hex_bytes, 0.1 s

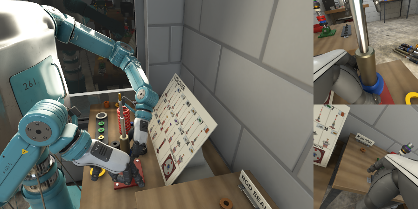R -95 409 328, 2 99 14, 99 0 -16, 72, tips 15 -12 123, 16 105 124, 6 44 74. L -107 528 534, -50 85 -20, -37 0 93, 35, tips 15 -12 125, 15 -80 125, 6 -44 72. Base. Camera 1329, 0 51 86, 100 0 0

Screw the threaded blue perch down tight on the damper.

8008008008008008004108008008008008008008008008007FC8008027EA800823CD88017EB7F98028117F98007FF7EE800800800
